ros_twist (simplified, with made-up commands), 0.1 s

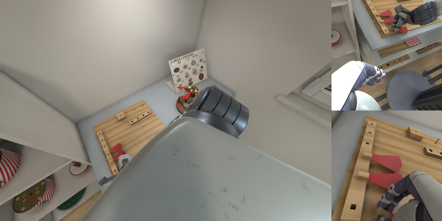R 373 -19 796, 16 21 -96, 77 -64 -1, 8, tips 15 34 124, 24 56 126, 6 58 125, -9 40 62, -21 39 56. L 151 333 1036, -57 -37 -74, -79 49 37, 96, tips 15 12 123, 21 -106 124, 4 -106 125, -13 -107 122, -28 -104 102. Base. Head -58 55. Camera 88 -61 1551, 30 -49 -82, -85 -53 0

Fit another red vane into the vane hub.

right_twist: {linear: {x: 0.000, y: 0.000, z: 0.000}, angular: {x: 0.00, y: 0.00, z: 0.00}}
right_gripper: {position: 0.000}
right_thumb: {thumb_x: 0.000, thumb_y: 0.000, thumb_z: 0.000}
right_index: {index_x: 0.000, index_y: 0.000, index_z: 0.000}
right_middle: {middle_x: 0.000, middle_y: 0.000, middle_z: 0.000}
right_ring: {ring_x: 0.001, ring_y: -0.001, ring_z: -0.022}
right_little: {little_x: -0.002, little_y: 0.001, little_z: -0.012}
left_twist: {linear: {x: 0.000, y: 0.000, z: 0.000}, angular: {x: 0.00, y: 0.00, z: 0.00}}
left_gripper: {position: 0.096}
left_thumb: {thumb_x: 0.000, thumb_y: 0.000, thumb_z: 0.000}
left_index: {index_x: 0.000, index_y: 0.000, index_z: 0.000}
left_middle: {middle_x: 0.000, middle_y: 0.000, middle_z: 0.000}
left_ring: {ring_x: 0.000, ring_y: 0.000, ring_z: 0.000}
left_little: {little_x: 0.000, little_y: 0.000, little_z: 0.000}
cmd_vel: {linear: {x: 0.000, y: 0.000}, angular: {z: 0.00}}
head: {pan: 0.00, tilt: 0.00}
